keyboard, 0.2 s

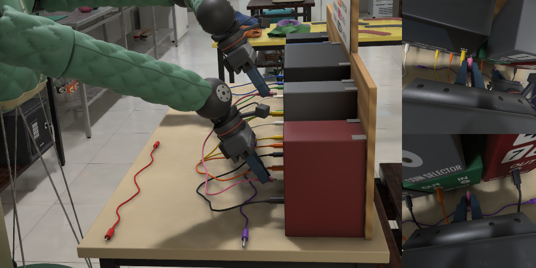R 105 507 1178, 50 86 -6, -14 1 -99, 11. L 125 353 1322, 50 87 -8, -15 0 -99, 11. Base. Camera 567, -2 32 95, 100 7 0

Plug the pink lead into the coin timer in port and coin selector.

R> d7 s1 j1 x11 L> x11
